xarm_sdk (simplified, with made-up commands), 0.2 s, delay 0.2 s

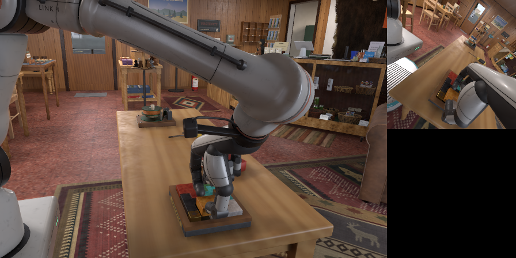R 499 -162 43, -5 0 -100, -1 100 0, 20, tips 25 38 155, 24 95 156, 9 64 89, -15 61 80, -32 60 72. Base. Camera 307 -614 361, 32 90 -31, 95 -32 3
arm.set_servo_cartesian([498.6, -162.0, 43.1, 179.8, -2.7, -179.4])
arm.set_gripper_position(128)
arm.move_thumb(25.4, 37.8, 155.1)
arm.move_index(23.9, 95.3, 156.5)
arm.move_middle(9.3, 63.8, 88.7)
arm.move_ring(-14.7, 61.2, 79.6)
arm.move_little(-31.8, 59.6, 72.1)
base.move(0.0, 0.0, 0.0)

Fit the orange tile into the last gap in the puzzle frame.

arm.set_servo_cartesian([498.5, -161.6, 38.3, 179.9, -2.8, -179.5])
arm.set_gripper_position(33)
arm.move_thumb(27.1, 56.9, 147.1)
arm.move_index(26.4, 78.4, 148.7)
arm.move_middle(9.3, 63.8, 88.6)
arm.move_ring(-14.2, 60.7, 80.1)
arm.move_little(-31.0, 59.6, 72.4)
base.move(0.1, -0.1, 0.0)
